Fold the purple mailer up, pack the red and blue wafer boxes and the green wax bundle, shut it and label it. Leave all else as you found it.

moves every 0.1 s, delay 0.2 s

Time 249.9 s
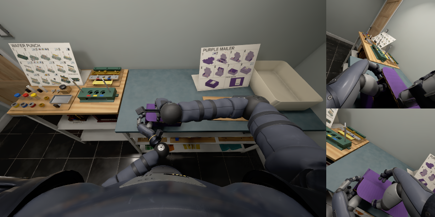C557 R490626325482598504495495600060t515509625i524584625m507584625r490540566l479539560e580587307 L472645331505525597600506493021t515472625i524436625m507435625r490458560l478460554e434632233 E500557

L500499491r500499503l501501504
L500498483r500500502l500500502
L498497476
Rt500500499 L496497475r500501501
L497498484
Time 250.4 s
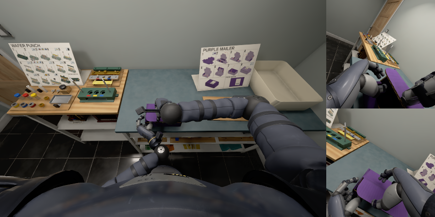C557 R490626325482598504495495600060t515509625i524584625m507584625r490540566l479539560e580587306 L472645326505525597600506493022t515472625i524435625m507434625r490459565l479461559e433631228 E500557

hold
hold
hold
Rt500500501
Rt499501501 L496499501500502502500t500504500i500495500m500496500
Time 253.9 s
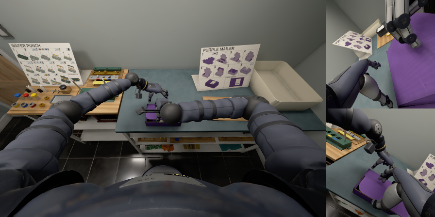C557 R490626325482598504495495600060t515509624i524584625m507584625r490540566l479539560e580587307 L494650363506600500401506486096t515512623i524394624m507394625r490460566l479461559e417588307 E500557

Rt500501499
hold
hold
Rt500499500
Rt500499501 L503499500
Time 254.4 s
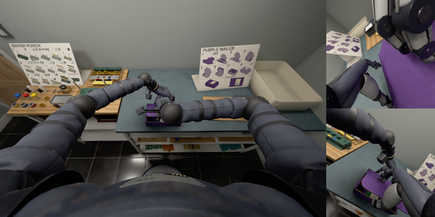C557 R490626325482598504495495600059t515511624i524584625m507584625r490540566l479539560e581587307 L498652361500600500400500492096t515512623i524394624m507394625r490460566l479461559e420588308 E500557

L502499500
Rm499500500
hold
hold
R501500500499500500500
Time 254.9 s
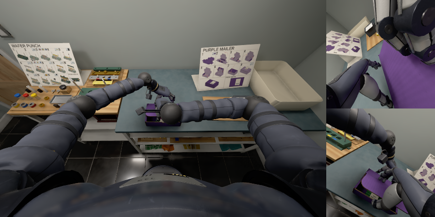C557 R490626325482598504495495600060t515509625i524584625m506585625r490540566l479539560e580587307 L499652361500600500400500492096t515512623i524394624m507394625r490460566l479461559e420588308 E500557

R502498500494502500500 L500502498
R504495501487504499500 L499503497501500500500
R504494503483503499500m500499500 L498502497
R504494505482501500500e503490504
R504497507483500500500
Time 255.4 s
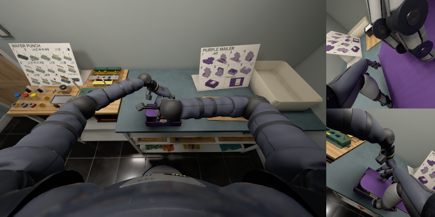C557 R491625325483598495498505600060t515509625i524584625m506585625r490540566l479539560e580586307 L499653361500600500400500492096t515512623i524394624m507394625r490460566l479461559e420588307 E500557

R503501509486500500500m500499500
R502502509494500500500 L501500500
R501502507502500500500
R500500504509500500500
R500499500514500500500
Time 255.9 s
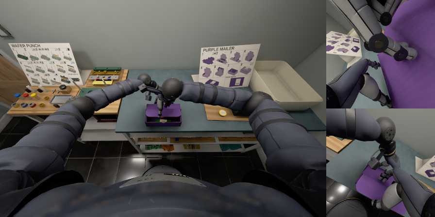C557 R492624328483594471499530595060t515509625i524584625m506584625r490540566l479539560e581583308 L498653360500600500400500492096t515512623i524394624m507394625r490460566l479461559e419588307 E500557

R500499497516500500500
R500499496516500501500 L500500500
R500499497510500501500t499501500
R500500499
hold
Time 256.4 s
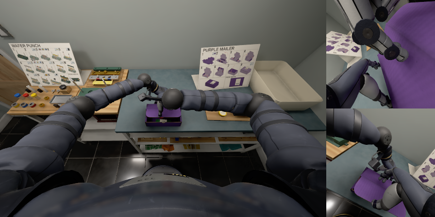C557 R492624329482598493499507600061t515509625i524584625m506584625r490540566l479539560e582584307 L498653361500600501400500492096t515512623i524394624m507394625r490460566l479461559e419588307 E500557

hold
hold
Rt500501499
L499500500
hold
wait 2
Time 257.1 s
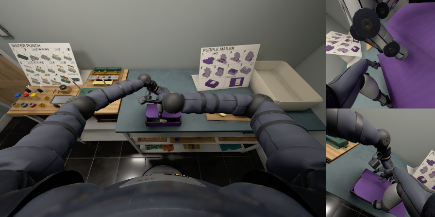C557 R492624329482598496499504600060t515509624i524584625m506584625r490540566l479539560e582585307 L498653361500600501400500492096t515512623i524394624m507394625r490460566l479461559e419588307 E500557

R500505499504501500500t500501501 L500500499
R501510497508501500500 L501500499
R501513497510500499500 L501500499
R500512500510500500500e500505497
R500513503509500500500t499503500
